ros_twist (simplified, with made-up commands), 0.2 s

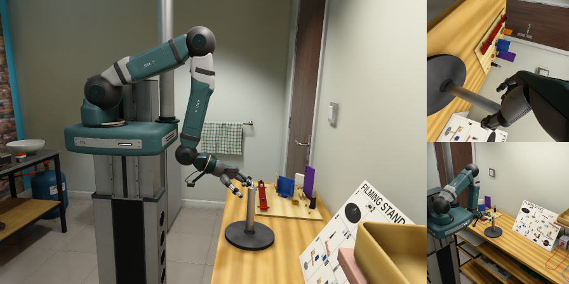R 38 469 162, 50 72 -49, -82 57 -1, 48, tips 15 6 125, 18 90 127, 5 47 98. Base. Camera 881 432 511, -97 -9 -21, -10 99 2

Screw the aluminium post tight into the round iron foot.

twist: {linear: {x: 0.000, y: 0.000, z: 0.000}, angular: {x: 0.00, y: 0.00, z: 0.00}}
gripper: {position: 0.096}
thumb: {thumb_x: 0.000, thumb_y: -0.035, thumb_z: -0.005}
index: {index_x: 0.018, index_y: 0.040, index_z: -0.006}
middle: {middle_x: 0.009, middle_y: 0.165, middle_z: 0.042}
cmd_vel: {linear: {x: 0.000, y: 0.000}, angular: {z: 0.00}}
